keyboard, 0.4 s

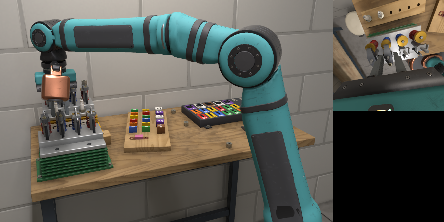R -321 353 942, 0 100 0, 93 0 36, 30. Base. Camera 531, 0 35 94, 100 0 0

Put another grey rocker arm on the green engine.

> d27 r40 w11 e8 z8
